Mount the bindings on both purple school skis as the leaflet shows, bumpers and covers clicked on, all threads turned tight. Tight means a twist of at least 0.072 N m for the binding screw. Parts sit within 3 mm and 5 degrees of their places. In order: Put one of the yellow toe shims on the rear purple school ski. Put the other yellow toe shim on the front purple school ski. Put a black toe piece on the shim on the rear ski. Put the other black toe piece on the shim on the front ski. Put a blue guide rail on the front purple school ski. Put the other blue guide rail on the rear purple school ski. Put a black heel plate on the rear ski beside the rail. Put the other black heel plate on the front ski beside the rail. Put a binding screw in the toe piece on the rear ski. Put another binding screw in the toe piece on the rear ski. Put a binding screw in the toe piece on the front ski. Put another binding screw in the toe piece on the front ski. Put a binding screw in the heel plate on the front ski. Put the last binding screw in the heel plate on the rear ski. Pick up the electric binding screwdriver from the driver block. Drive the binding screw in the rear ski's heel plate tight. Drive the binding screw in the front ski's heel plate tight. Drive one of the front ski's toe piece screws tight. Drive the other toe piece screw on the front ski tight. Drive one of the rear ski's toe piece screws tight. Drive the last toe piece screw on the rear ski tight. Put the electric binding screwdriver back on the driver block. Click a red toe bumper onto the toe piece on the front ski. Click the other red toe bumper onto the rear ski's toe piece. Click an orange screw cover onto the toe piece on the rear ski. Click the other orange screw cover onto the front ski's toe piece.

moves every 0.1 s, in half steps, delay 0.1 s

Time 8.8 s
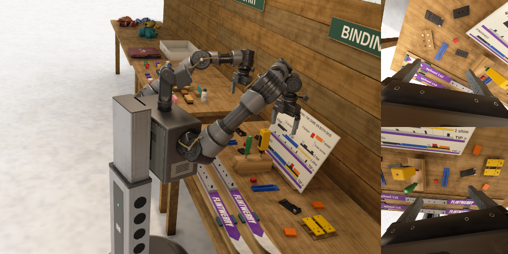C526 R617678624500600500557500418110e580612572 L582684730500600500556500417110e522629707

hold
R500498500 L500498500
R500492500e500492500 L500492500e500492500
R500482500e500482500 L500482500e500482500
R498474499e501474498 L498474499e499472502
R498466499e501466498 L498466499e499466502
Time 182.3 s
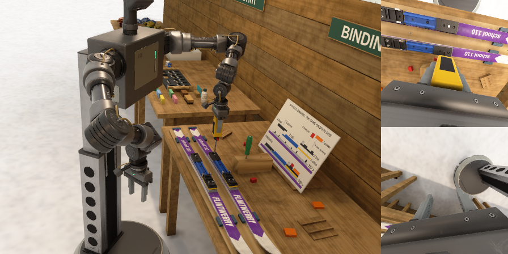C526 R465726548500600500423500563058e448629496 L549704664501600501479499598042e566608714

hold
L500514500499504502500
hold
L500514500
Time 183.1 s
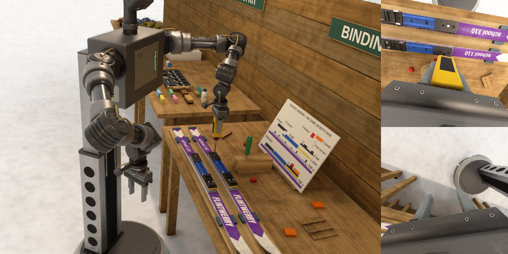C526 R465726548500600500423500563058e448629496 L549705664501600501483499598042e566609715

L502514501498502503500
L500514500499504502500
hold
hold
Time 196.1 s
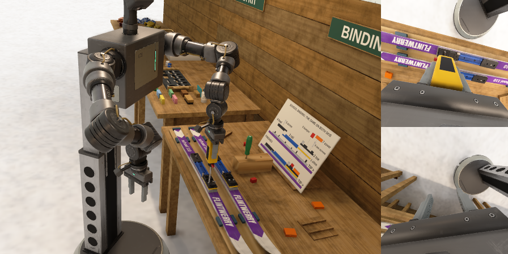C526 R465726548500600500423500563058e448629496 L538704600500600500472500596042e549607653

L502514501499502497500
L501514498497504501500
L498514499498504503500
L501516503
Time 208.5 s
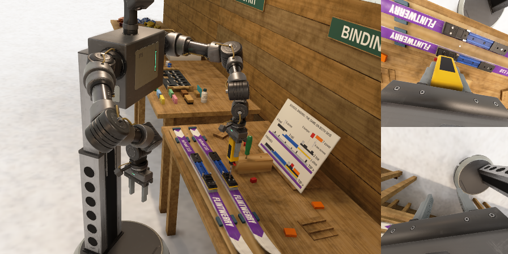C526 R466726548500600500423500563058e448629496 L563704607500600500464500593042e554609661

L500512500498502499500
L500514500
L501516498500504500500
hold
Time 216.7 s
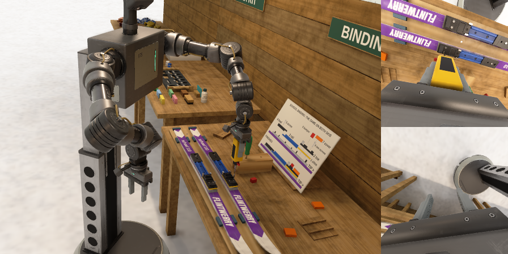C526 R465726548500600500423500563058e448629496 L568705608500600500468500595042e555610662

L501518498497502501500
L501518498497502501500
L501516498497504501500
hold
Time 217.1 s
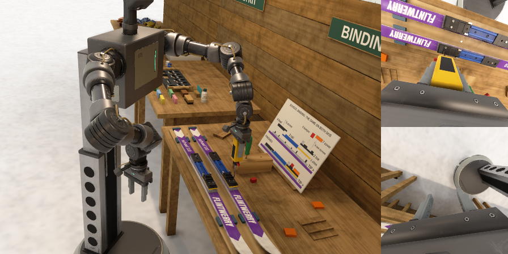C526 R465726548500600500423500563058e448629496 L568705608500600500469500595042e555610662

L501518498497504501500
hold
hold
L501516498497502501500
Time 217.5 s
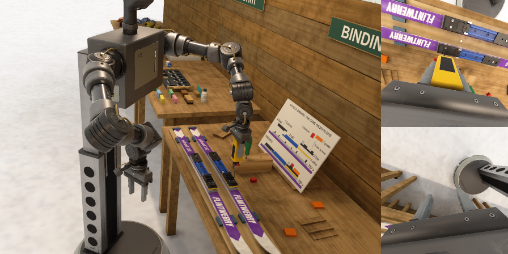C526 R465726548500600500423500563058e448629496 L568705608500600500471500596042e555610662

L501518498497504501500
hold
L504500498500500500500
hold
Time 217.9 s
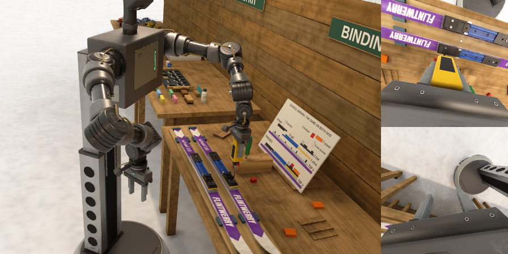C526 R465726548500600500423500563058e448629496 L568705608501600500470500596042e555610662

hold
hold
hold
L502500501498490499500
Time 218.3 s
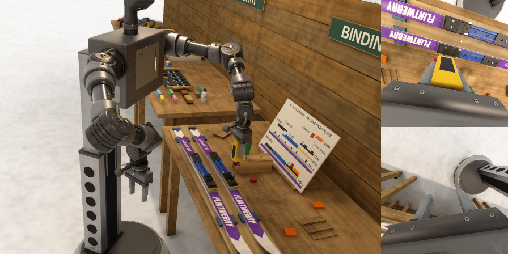C526 R466726548500600500423500563058e448629496 L568705608500600501470499595042e555610661

L502500501498478499500
L502498501498480499500
L500498500501488498500
L500494500
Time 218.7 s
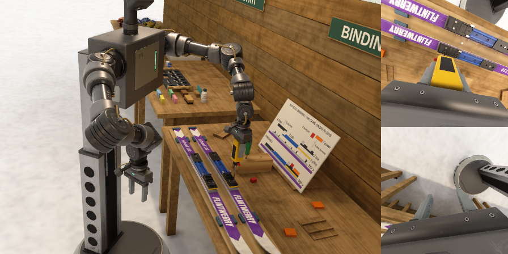C526 R466726548500600500423500563058e448629496 L568705608500600500459500591042e555611662

L500492500
hold
hold
L499496502
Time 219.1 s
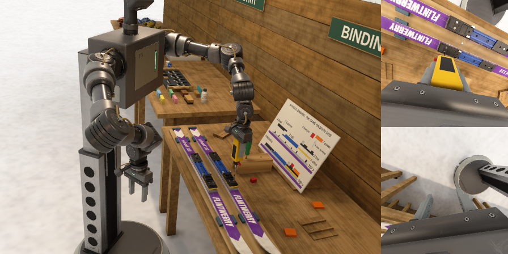C526 R466726548500600500423500563058e448629496 L568704608501600501458499591042e555610662

hold
hold
L509488505
L522480513
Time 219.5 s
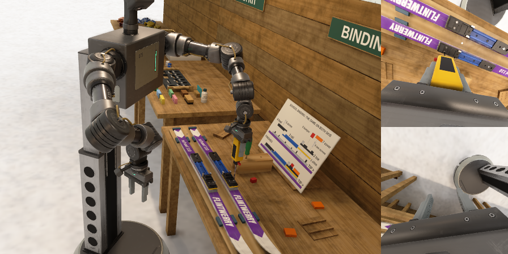C526 R466726548500600500423500563058e448629496 L568704608500600501458499591042e555609662

L549476531
L569482548500502500500
L587484565498504499500
L593486575498504499500
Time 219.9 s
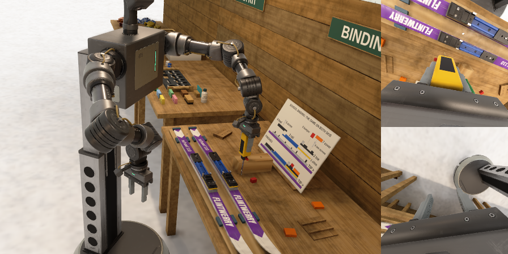C526 R466726548500600500423500563058e448629496 L581700617501600501459500591042e558607668

L594486585500506500500
L587488588500508500500
L579488595500508500500
L571490600498510499500
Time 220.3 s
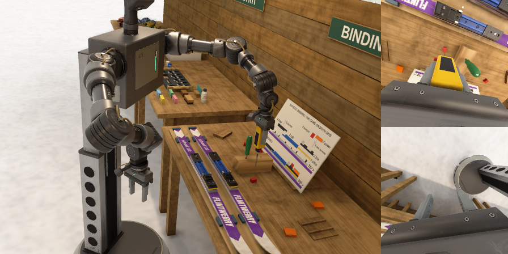C526 R466726548500600500423500563058e448629496 L600698635500600500464500593042e562606679

L559492609498510499500
L545494612500510500500
L525498603500510500500
L509504587501508498500
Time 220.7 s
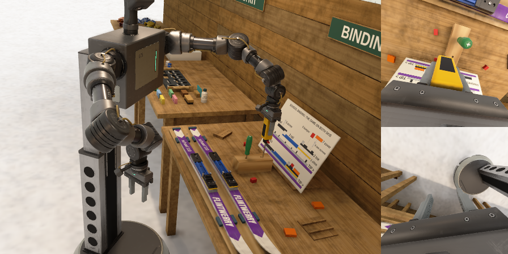C526 R466726548500600500423500563058e448629496 L610697657500600499471501596042e565604694

L499514557
L495518527500502500500
L496514507
hold
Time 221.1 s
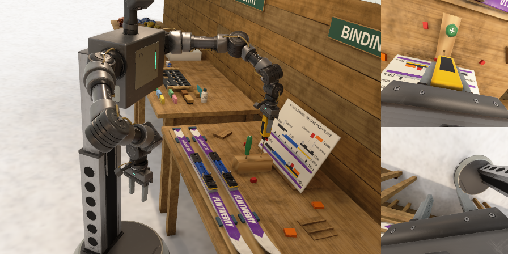C526 R466726548500600500423500563058e448629496 L609700665501600499473501596042e566605701

hold
hold
hold
hold
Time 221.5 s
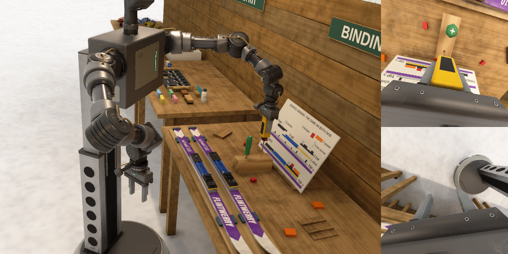C526 R466726548500600500423500563058e448629496 L609701665501600500473501596042e566605702

L501508498
L500522496
L499538497
L498546499
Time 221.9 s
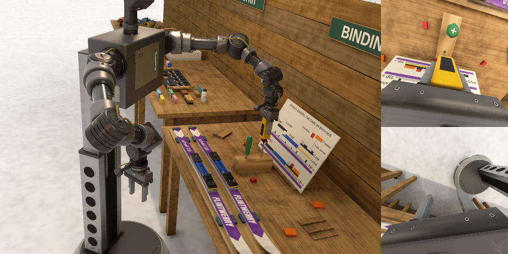C526 R466726548500600500423500563058e448629496 L609705664501600500473501596042e566609700

L500556500
L500562500
L500552500500502500500
L500536500
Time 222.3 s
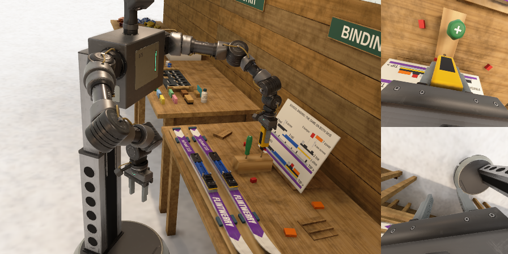C526 R466726548500600500423500563058e448629496 L610717664500600500473500596042e565617697

L498516499500500500500
hold
hold
L500498500
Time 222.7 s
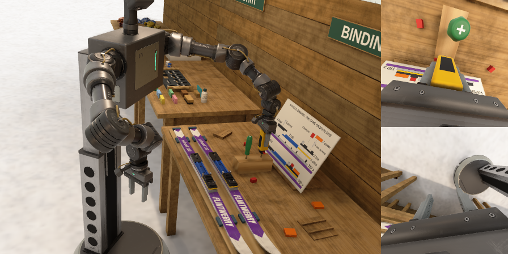C526 R466726548500600500423500563058e448629496 L609719664501600500473500596042e565619696

hold
hold
L500500500500500500526
hold
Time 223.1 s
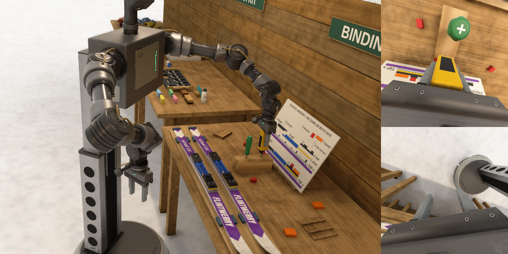C526 R466726548500600500423500563058e448629496 L610719664500600500473500596042e565619696

hold
hold
hold
hold
hold
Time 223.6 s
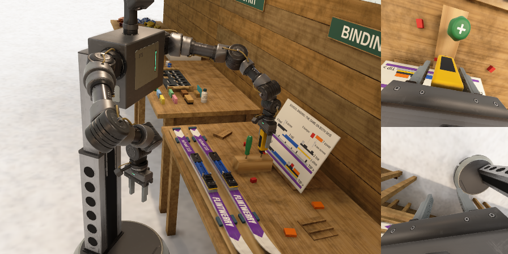C526 R466726548500600500423500563058e448629496 L610719664500600500473500596068e565619696

hold
L500482500
L500460500
L500430500
L497414501
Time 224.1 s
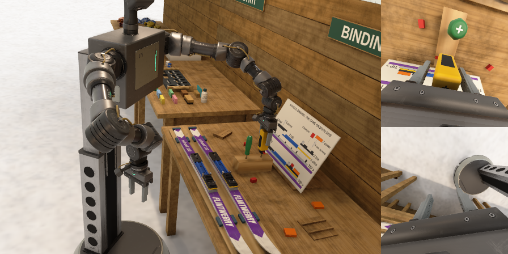C526 R466726548500600500423500563058e448629496 L610712664500600500473500596068e566614698

L499414502
L499430506500496500482
L496446526500488500500
L494458550502478501500
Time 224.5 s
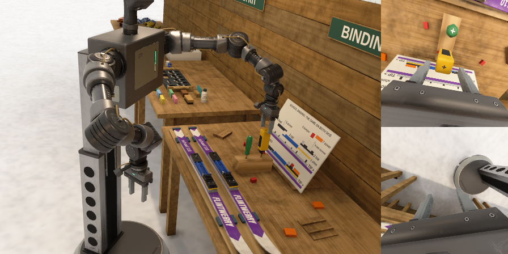C526 R465726548500600500423500563058e448629496 L609697666501600500470500595064e566604704

L491474583499466502500
L486490610500454500500
L482516622500446500500e486504610
L482540622500440500500
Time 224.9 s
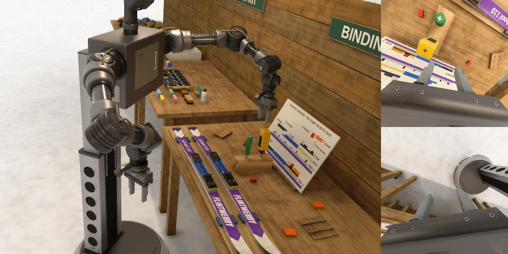C526 R466726548500600500423500563058e448629496 L607695686501600500443501582050e564602723

L482564610499440502500
L485578600501440503500
L487590590502442501500
L487596581501446498500
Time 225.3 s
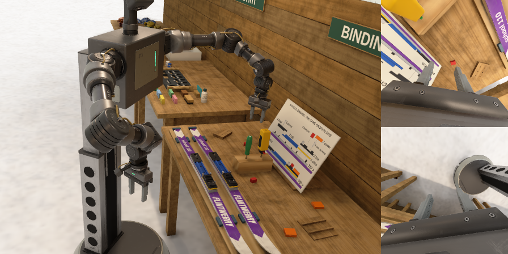C526 R466726548500600500423500563058e448629496 L604709706500600500414500552050e561612739

L488604576501452498500
L490608568500456500500
L491606555500464500500
L492598542500470500500
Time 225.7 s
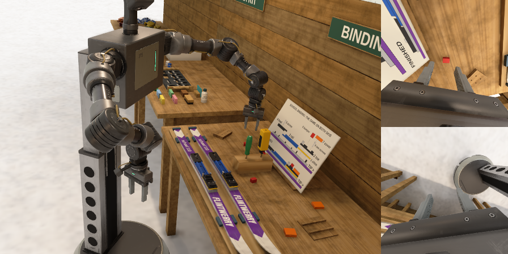C526 R465726548500600500423500563058e448629496 L602731721500600500403500522050e558626743

L494576526501480498500
L498552515499488497500e500530488
L500526504e500512493
hold
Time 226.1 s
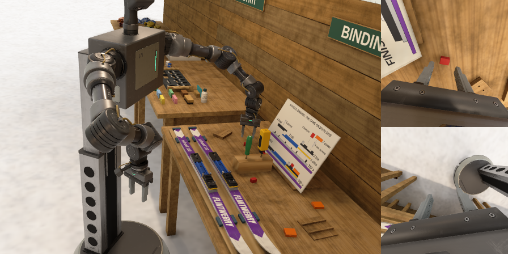C526 R466726548500600500423500563058e448629496 L601743725500600500401500512050e557633742

L498500499500500500500
hold
L500500500
L500512500
L499532502
